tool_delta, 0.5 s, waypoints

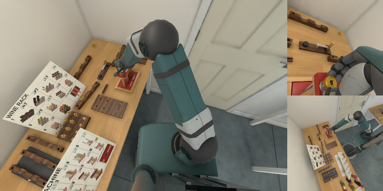R -153 720 539, 0 100 0, -54 0 84, 20, tips 15 28 124, 24 64 125, 6 62 125. Base. Head 4 64. Camera 929, 0 90 44, 100 0 0

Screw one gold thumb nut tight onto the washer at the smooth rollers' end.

R500500506500500500497t500501500i500500500m500500500 B500500500 E500500
